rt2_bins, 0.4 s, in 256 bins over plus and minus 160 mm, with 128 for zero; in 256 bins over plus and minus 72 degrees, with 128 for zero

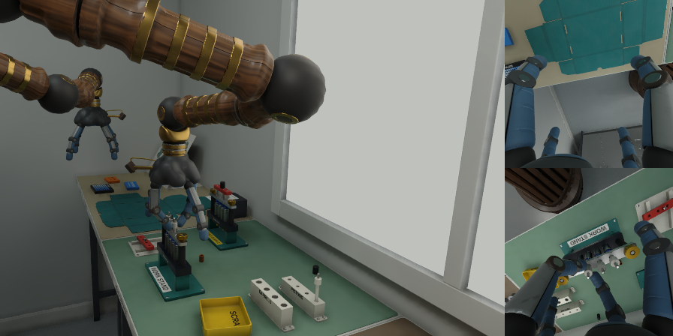R 536 -188 165, 0 0 -100, 97 -24 0, 15, tips 0 -18 178, 115 0 177, 0 17 178, -115 0 177. L 824 446 240, 0 0 -100, 0 -100 0, 195, tips 0 110 179, 110 0 179, 0 -110 179, -110 0 179. Camera -233 -817 520, 87 46 -20, 47 -88 4

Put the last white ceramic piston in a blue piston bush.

0 132 95 157 128 128 128 221 128 124 128 145 128 118 128 132 128 112 128 119 128 128 128 128 128 128 0 128 128 128 128 128 128 128 128 128 128 128 128
